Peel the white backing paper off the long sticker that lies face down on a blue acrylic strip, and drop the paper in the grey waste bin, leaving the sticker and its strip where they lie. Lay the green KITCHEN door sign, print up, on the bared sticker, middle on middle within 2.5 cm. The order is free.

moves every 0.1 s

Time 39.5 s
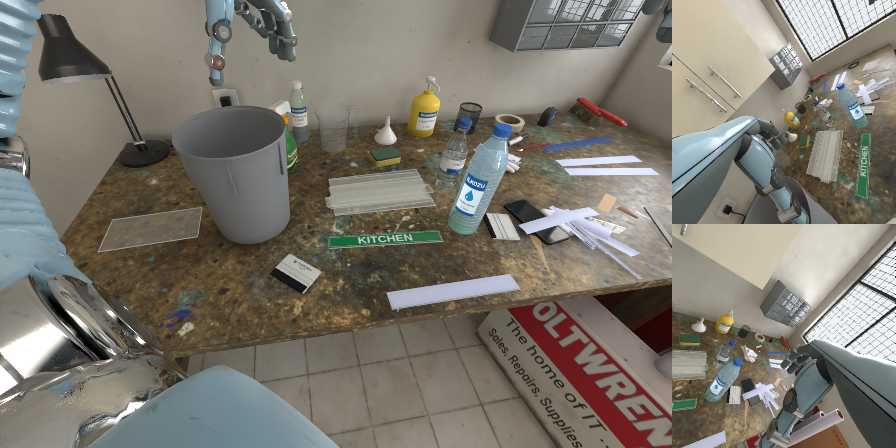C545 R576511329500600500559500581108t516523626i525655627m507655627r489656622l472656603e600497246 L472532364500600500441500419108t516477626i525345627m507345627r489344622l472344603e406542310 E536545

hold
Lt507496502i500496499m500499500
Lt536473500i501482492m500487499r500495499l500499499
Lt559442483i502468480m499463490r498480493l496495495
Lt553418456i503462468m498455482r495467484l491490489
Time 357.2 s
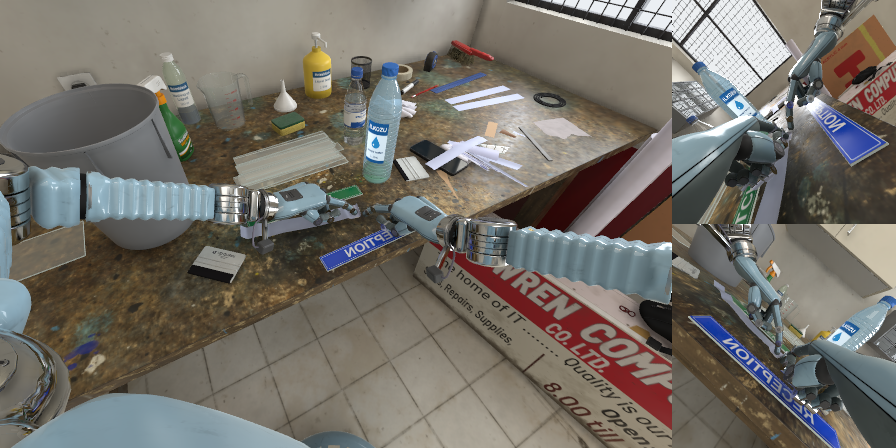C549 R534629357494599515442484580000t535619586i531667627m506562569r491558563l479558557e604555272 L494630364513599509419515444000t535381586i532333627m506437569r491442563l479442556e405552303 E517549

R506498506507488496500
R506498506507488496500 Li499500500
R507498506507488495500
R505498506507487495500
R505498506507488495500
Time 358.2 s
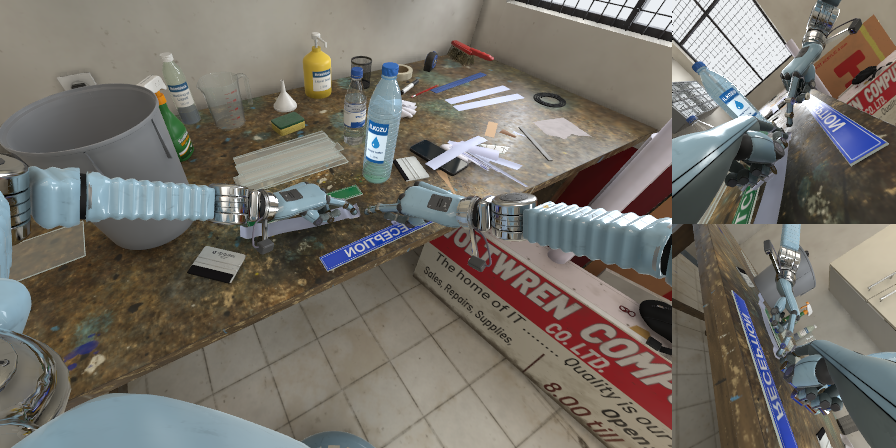C549 R539627364498592539411481541000t535619586i531667627m506562569r491558563l479558557e601553276 L494630364512599509419515444000t535381586i532333627m506437569r491442563l479442556e405552303 E517549

R500497505508489495500
R500497506508489494500
R499497506508489494500
R498496506508490494500
R498496506508490494500
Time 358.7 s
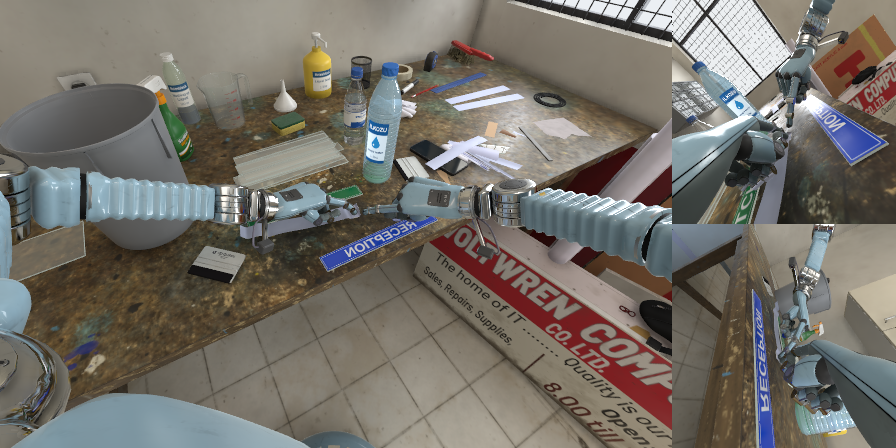C549 R539625368498585553402487516000t535619586i531667627m506562569r491558563l479558557e597554279 L494630364512599509419515444000t535381586i532334627m506437569r491442563l479442556e405552303 E517549

R498496506508489494500
R498497506508489494500
R497497505508489494500 Li500500501
R497497505507491495500
R497497504506493496500
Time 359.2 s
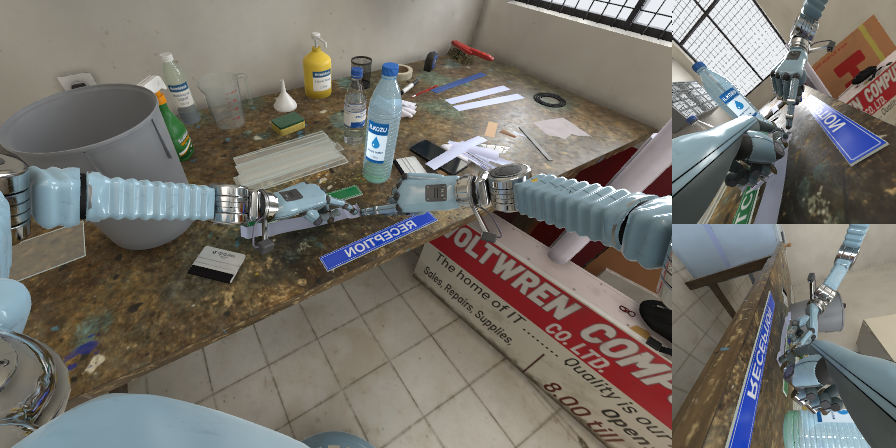C549 R537623372495577564400497496000t535619586i531667627m506562569r491558563l479558557e591554283 L494630364512599509419515444000t535381586i532333627m506437569r491442563l479442556e405552303 E517549

R498497503504495497500
R499498502503496498500
Li500501500
hold
R500499500500500500500
hold
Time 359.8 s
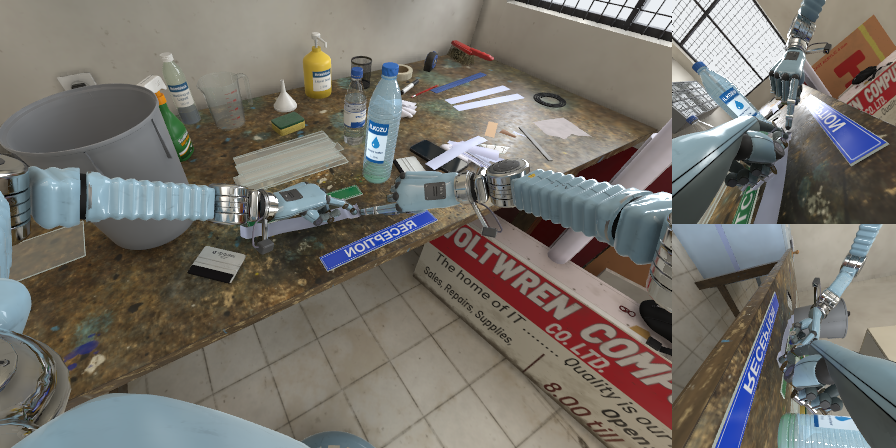C549 R536622373494574567400500491000t535619586i531667627m506562569r491558563l479558557e590554284 L494630364513599509419515444000t535381586i532333627m506437569r491442563l479442556e405552303 E517549

R500500500
R498502500
R497503501
R498503501
R499503500
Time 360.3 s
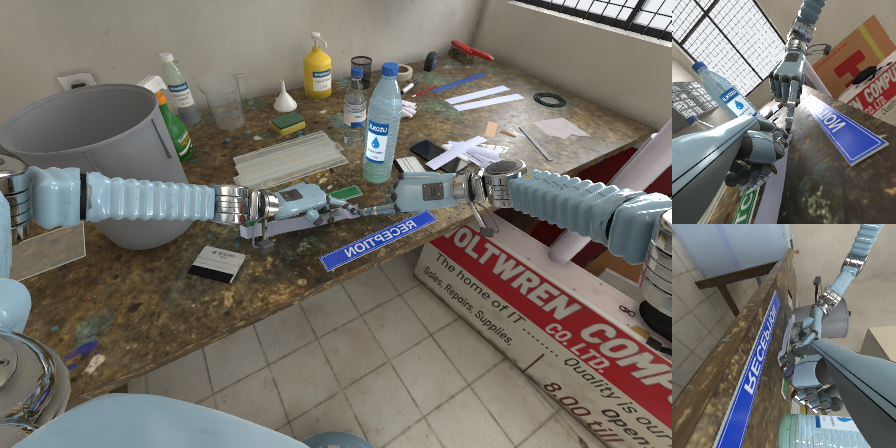C549 R536623373494574567400500491000t535619586i531667627m506562569r491558563l479558557e588555285 L494630364512599509419515444000t535381586i532333627m506437569r491442563l479442556e405552303 E517549

R500502500
R501502500
R501503500i501500500
R501503500
hold
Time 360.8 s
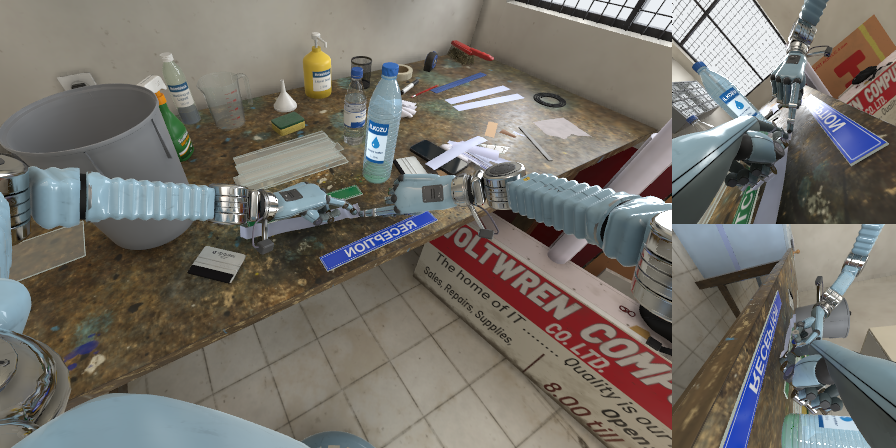C549 R536625374494574567400500491000t535619586i532666627m506562569r491558563l479558557e588557285 L494630364513599509419515443000t535381586i532333627m506437569r491442563l479442556e405552303 E517549

Ri501501500 Li501500500
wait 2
R500502498497504502500
R501503496495507505500
R502504495494508506500i500501499
R501503496494509506500
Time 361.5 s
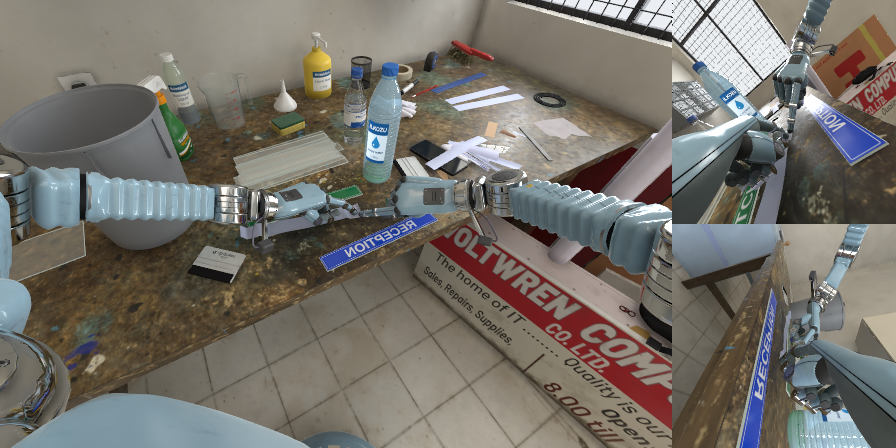C549 R536626372494577563400494498000t535619586i532667628m506562569r491558563l479558557e590558283 L494630364513599509419515443000t535381586i532334627m506437569r491442563l479442556e405553303 E517549

R501503496494509505500
R501503495494509505500i500501499
R500503494494509506500
R500503495494509506500
R500503495494508506500 Li499500500
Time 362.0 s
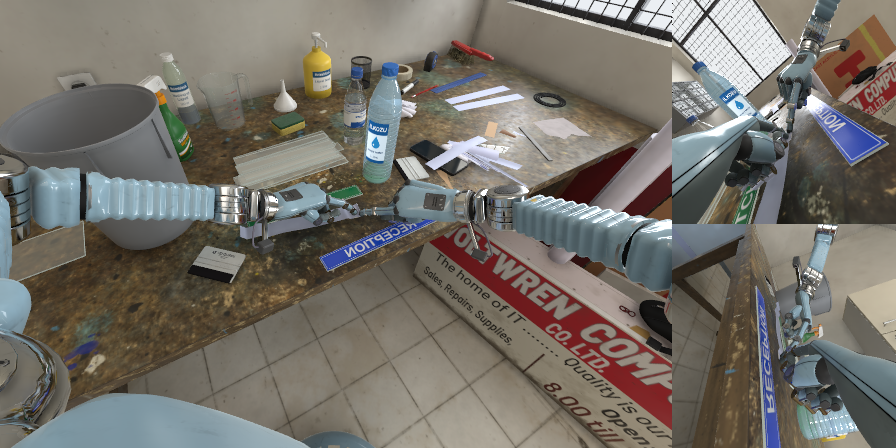C549 R537628369496584554403484518000t535619586i532667627m506562569r491558563l479558557e595559279 L494630364513599509419515443000t535381586i532334627m506437569r491442563l479442556e405552303 E517549

R500503494495509506500
R499502494495509505500i501501499
R499502494495508505500
R500502496496505503500
Li501500500
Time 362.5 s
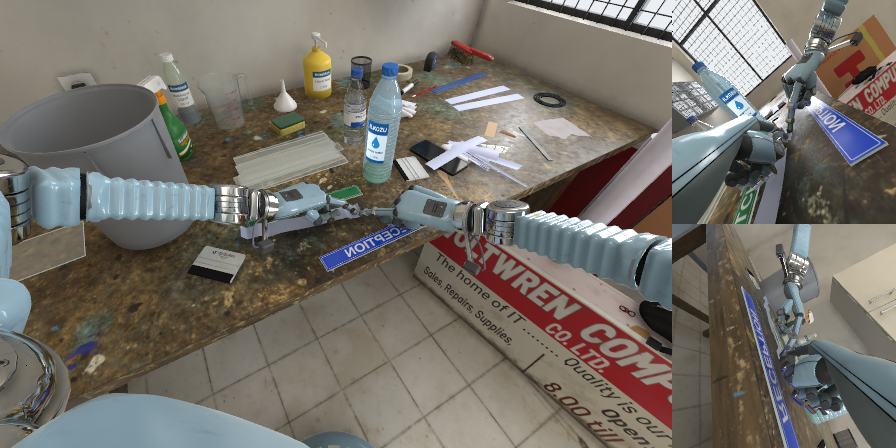C549 R537630366495589546409477534000t535619586i532668626m506562569r491558563l479558557e598560276 L494630364513599509419515444000t535381586i531333627m506437569r491442563l479442556e405552303 E517549

Ri500500501
hold
Ri500499501
R499500499499502501500 Li500499500
R498501497497505503500i499499500
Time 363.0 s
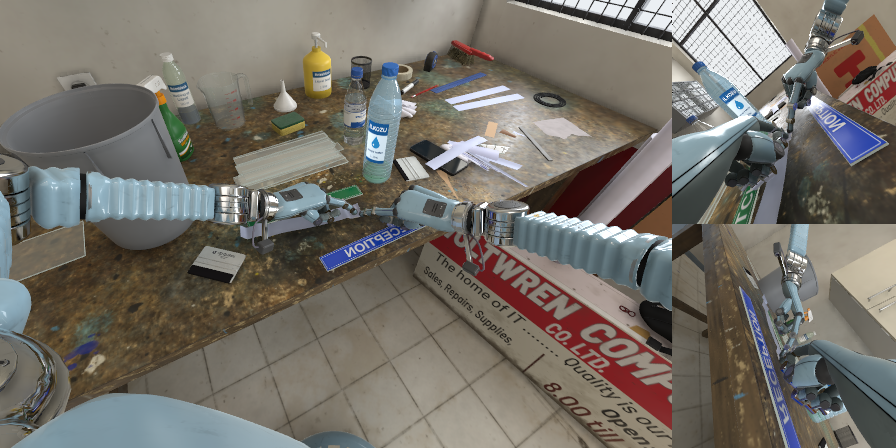C549 R536630366495589545410477536000t535619586i532666627m506562569r491558563l479558557e598560275 L494630364512599509419515443000t535381586i532333627m506437569r491442563l479442556e405552303 E517549

R499502495495508505500
R499502494495509505500
R498502493495510505500 Li500501500
R497501493494510505500
R497501494494509506500i501501500
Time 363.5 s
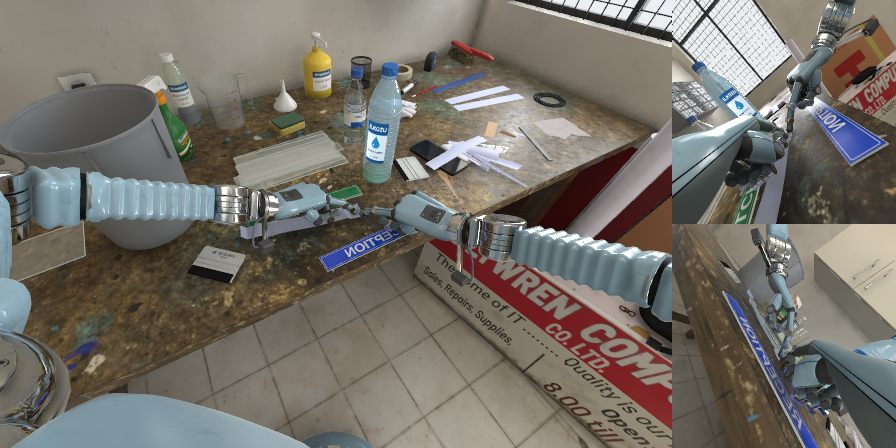C549 R535631362493593536420473554000t535619586i531666627m506562569r491558563l479558557e602562271 L494630364512599509419515444000t535381586i532333627m506437569r491442563l479442556e405552303 E517549

R497501494495509505500
R497501494495510505500
R496501494494510505500
R496500494494509505500i500499500
R496500494495509505500
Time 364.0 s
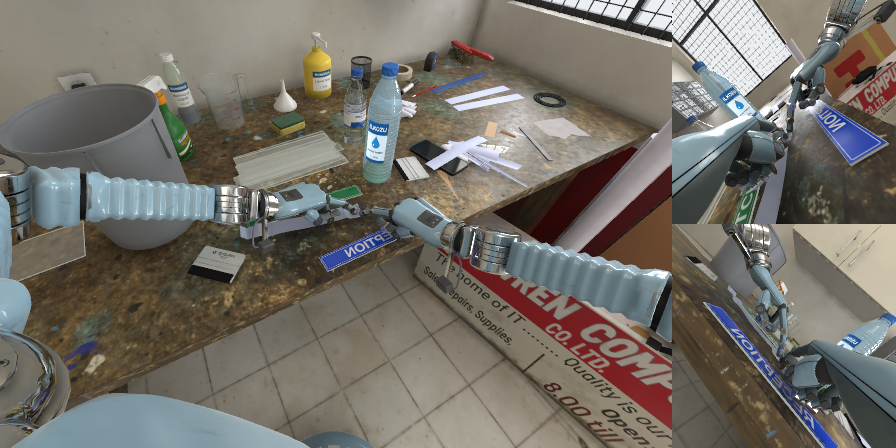C549 R533631359490595528433473569000t535619586i532667627m506562569r491558563l479558557e604565267 L494630364512599509419515443000t535381586i532333627m506437569r491442563l479442556e405552303 E517549

R497500495496508504500
hold
hold
hold
R498500497498504502500
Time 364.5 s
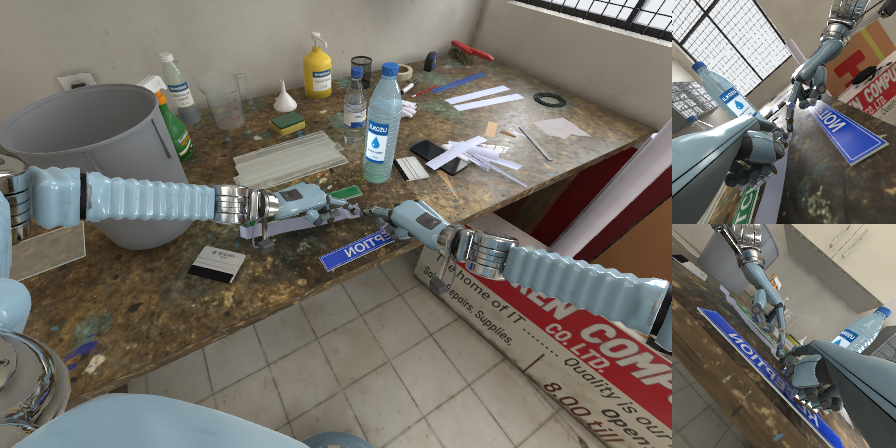C549 R533632358489596525439473575000t535619586i532666627m506562569r491558563l479558557e604567265 L494630364512599509419515444000t535381586i532333627m506437569r491442563l479442556e405552303 E517549

R496500495495509504500
R495500494494510505500
R494499495495510505500
R494499495495510504500
R494499495495510504500i500501500
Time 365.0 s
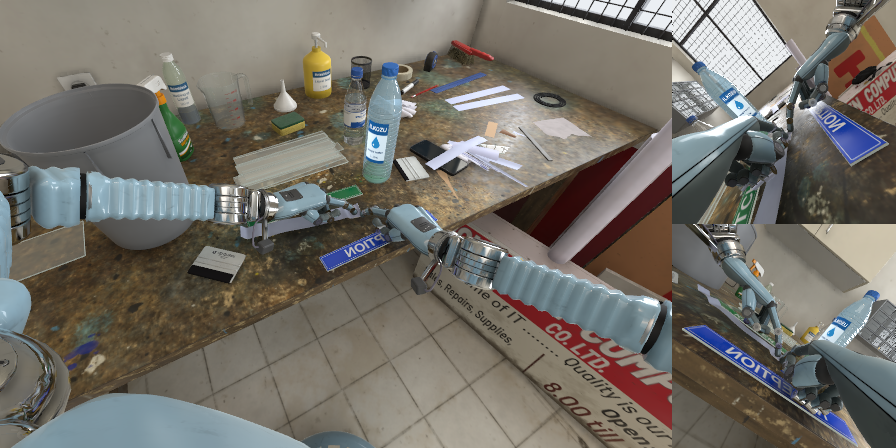C549 R530631354484597518458477588000t535619586i532666627m506562569r491558563l479558557e603573262 L494630364512599509419515444000t535381586i532333627m506437569r491442563l479442556e405552303 E517549

R494498495495510505500 Li501500500
R494499495495511505500
R494498495495511504500
R493498496495510504500i500499500
R493498497495510504500e493508501
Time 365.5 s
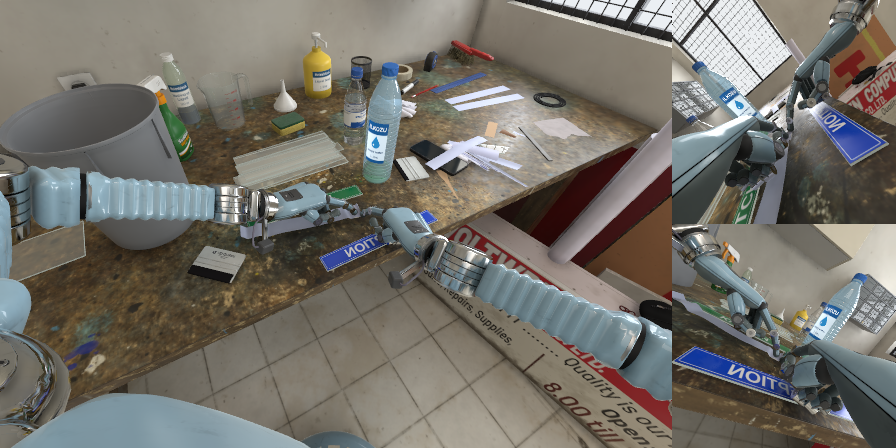C549 R526630352479597512478484596000t535619586i531667627m506562569r491558563l479558557e600580260 L494630364512599509419515443000t535381586i532333627m506437569r491442563l479442556e405552303 E517549

R494498497496510504500e492507502
R496499497497506502500e495505501 Li500501500
Li499501500
R500500500
hold
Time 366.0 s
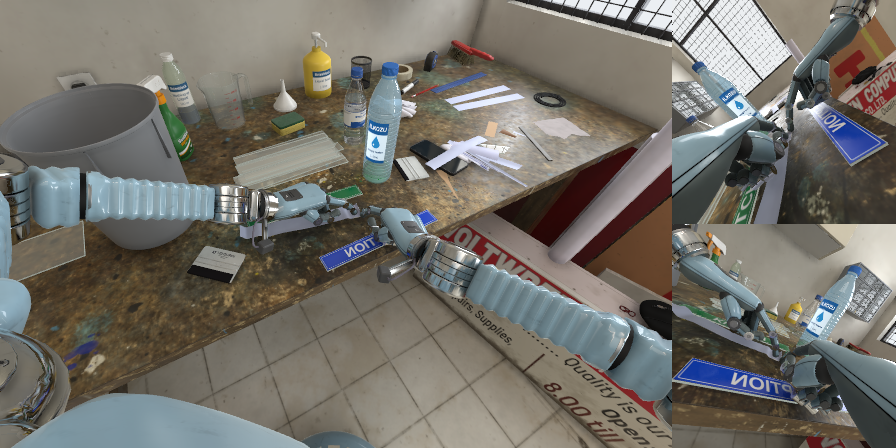C549 R524630351477597510486487598000t535619586i531666627m506562569r491558563l479558557e598582260 L494630364512599509419515444000t535381586i532334627m506437569r491442563l479442556e405552303 E517549

Li500500501
hold
hold
hold
R501500500i500501500
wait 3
R501500500
R501501500
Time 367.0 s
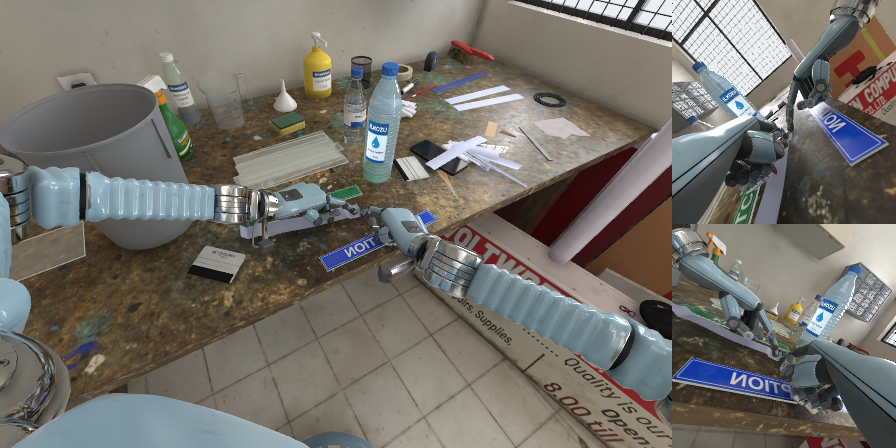C549 R525630351477597510486486598000t535619586i532667627m506562569r491558563l479558557e598581260 L494630364513599509419515444000t535381586i532333627m506437569r491442563l479442556e405552303 E517549

Li499500500
hold
Ri500499500
hold
R501500500 Li501500500
Li501501500
hold
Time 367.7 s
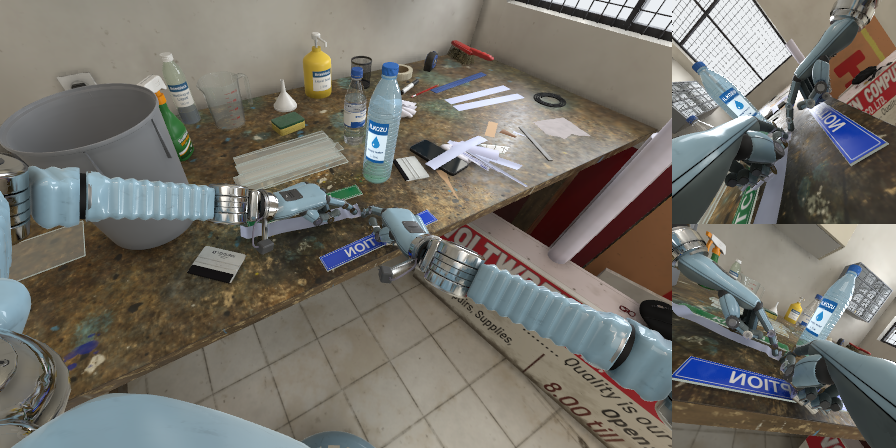C549 R525630351477597510486486598000t535619586i532667627m506562569r491558563l479558557e598581260 L494630364513599509419515444000t535381586i532333627m506437569r491442563l479442556e405552303 E517549

hold
hold
R501500500
R502500500
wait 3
R499497499
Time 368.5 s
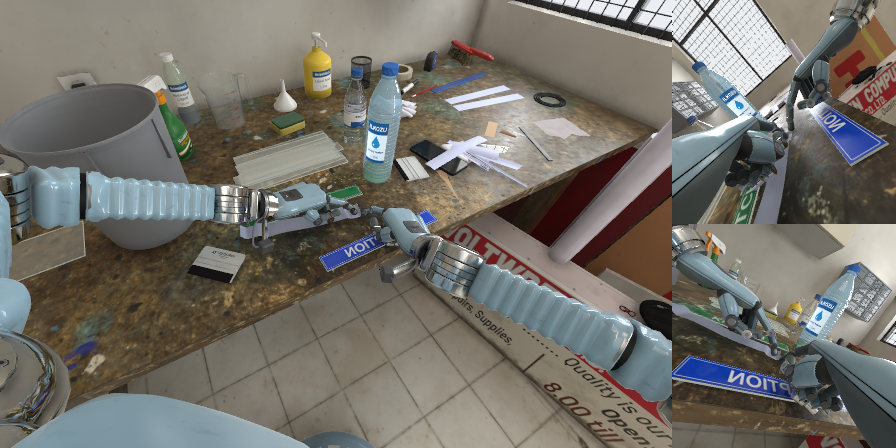C549 R526630351477597510486486598000t535619586i532667627m506562569r491558563l479558557e599581260 L494630364512599509419515444000t535381586i532333627m506437569r491442563l479442556e405552303 E517549

R498494499
R496495500
R494498500
R495500500
R497501500
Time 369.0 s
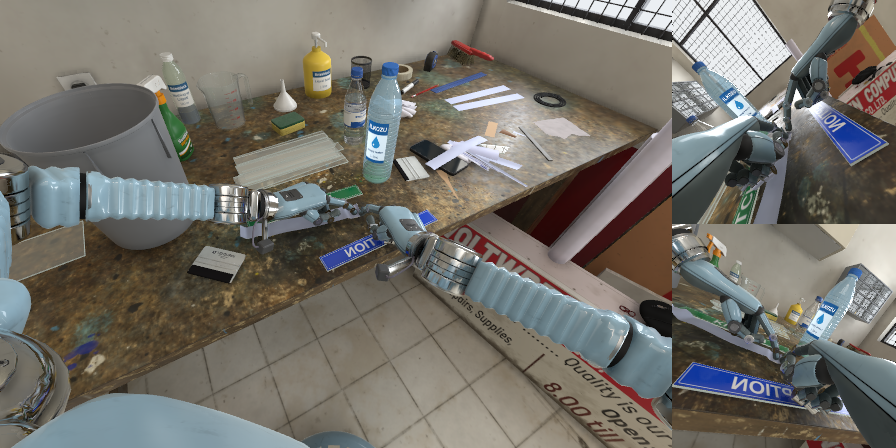C549 R524629351477597510486486598000t535619586i532667627m506562569r491558563l479558557e598581261 L494630364512599509419515444000t535381586i532333627m506437569r491442563l479442556e405552303 E517549

R499503500
R500503500
R501502500 Li499500500
R501502499
R500503499
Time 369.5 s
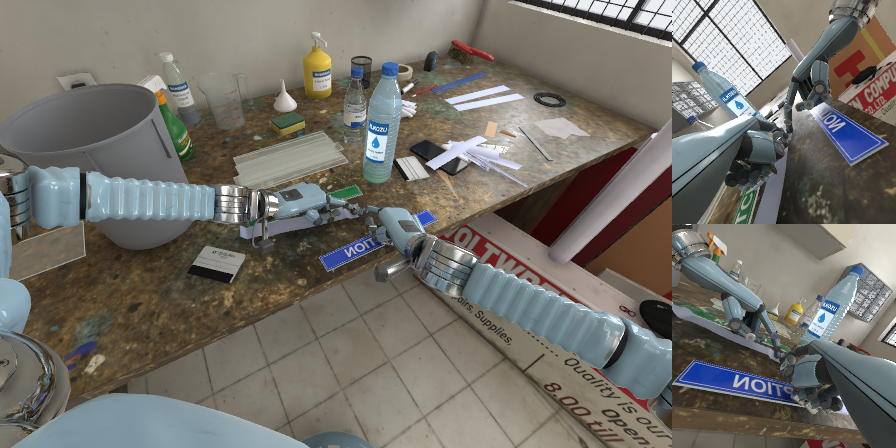C549 R523630351477597510486486598000t535619586i532667627m506562569r491558563l479558557e597582260 L494630364512599509419515444000t535381586i532333627m506437569r491442563l479442556e405552303 E517549

hold
R500501500
Ri500499501 Li501500501
R500501500
hold
Ri500498502
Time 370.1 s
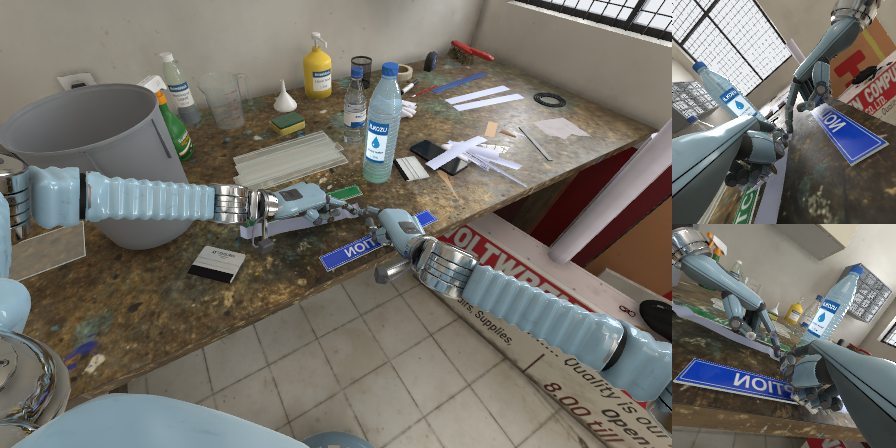C549 R523630351477597511486486598000t535619586i532668627m506562569r491558563l479558557e597583260 L494630364513599509419515443000t535381586i531333628m506437569r491442563l479442556e405552303 E517549

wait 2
R500500500 Li501500499
R500498500i500499501
R499497500i500498501
R499497499i500498501
hold
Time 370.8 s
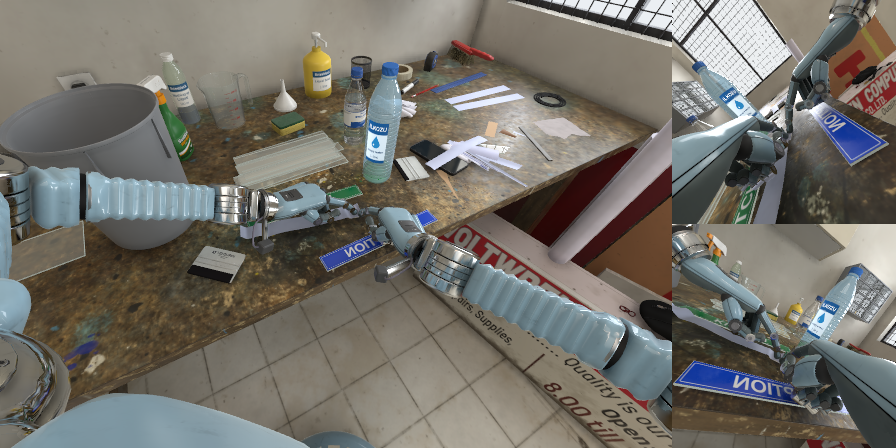C549 R523630351477597510486486598000t535619586i532666628m506562569r491558563l479558557e597582260 L494630364512599509419515443000t535381586i532333627m506437569r491442563l479442556e405552303 E517549

R500499500i501499500
Ri501499499
Ri500500499
Ri500501499
R500499500i500502500 Li499500500
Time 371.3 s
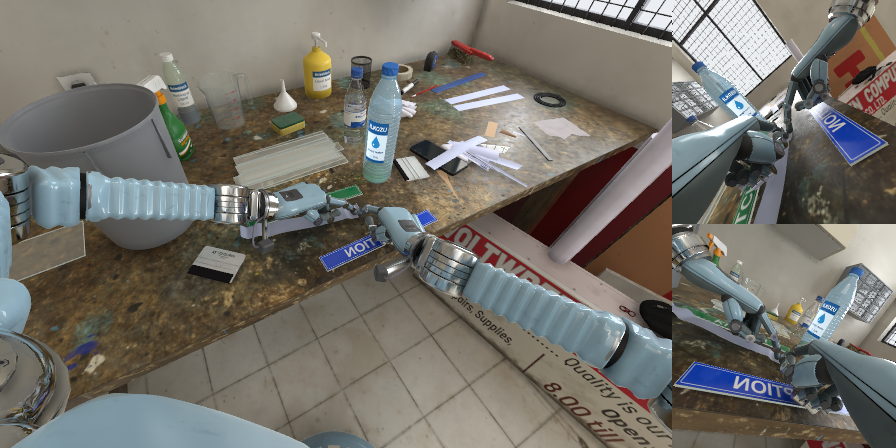C549 R523629351477597510486487598000t535619586i532666627m506562569r491558563l479558557e597582261 L494630364512599509419515444000t535381586i532333627m506437569r491442563l479442556e405552303 E517549

R500498500
R500497499
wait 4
R500499500
hold
R500498500
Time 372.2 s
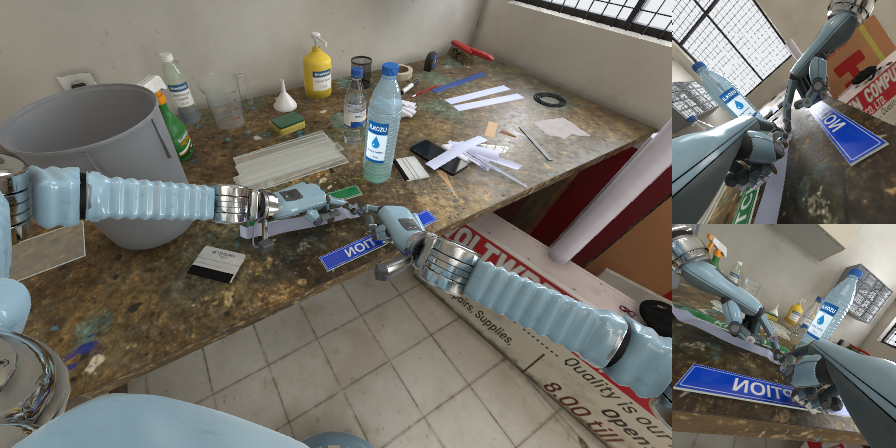C549 R523628351477597510486487598000t535619586i532667627m506562569r491558563l479558557e598581261 L494630364512599509419515444000t535381586i532333627m506437569r491442563l479442556e405552303 E517549

hold
hold
hold
R501498499
R502496499
R503495499
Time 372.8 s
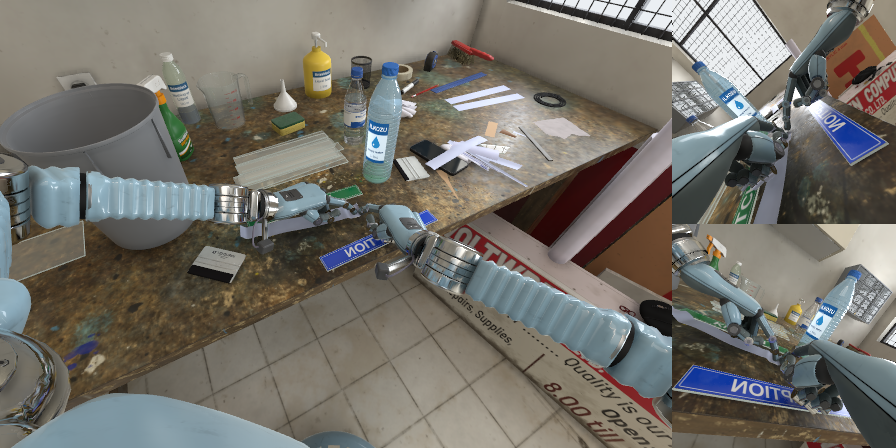C549 R524627351477597510486486598000t535619586i532667627m506562569r491558563l479558557e598581261 L494630364512599509419515444000t535381586i532333627m506437569r491442563l479442556e405552303 E517549

R503496500
R502498500
hold
hold
R498504500
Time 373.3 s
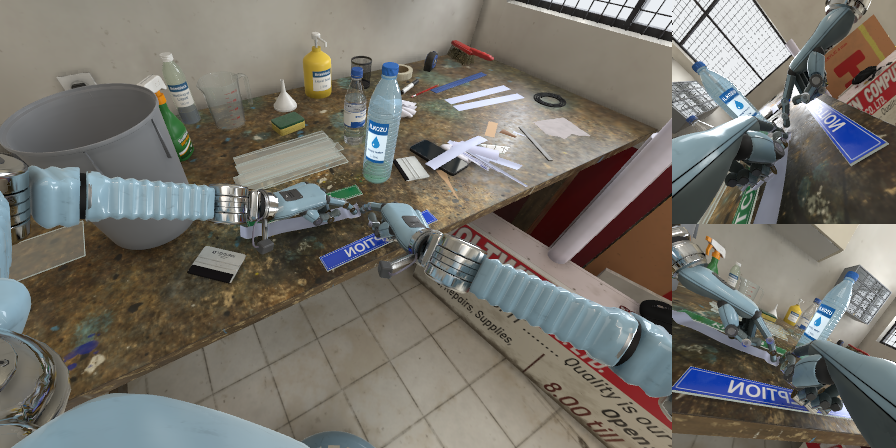C549 R524626351477597510486486598000t535619586i532667627m506562569r491558563l479558557e599580261 L494630364512599509419515444000t535381586i532333627m506437569r491442563l479442556e405552303 E517549

R497508501
R497508500
R498506499
R500504499
R501503500
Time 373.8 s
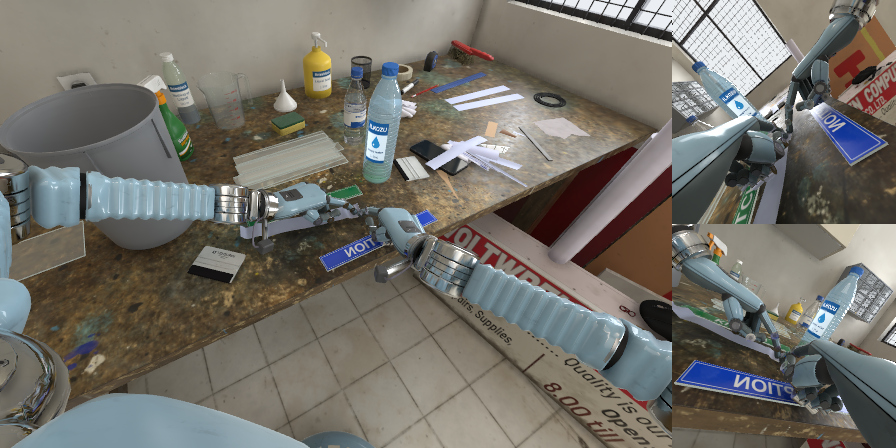C549 R523630351477597510486486598000t535619586i532667627m506562569r491558563l479558557e597582260 L494630364512599509419515444000t535381586i531333627m506437569r491442563l479442556e405552303 E517549

R501503500
R501504500
R501503500i499499500
R502502500i499499500
R501502500i499498501 Li501501501
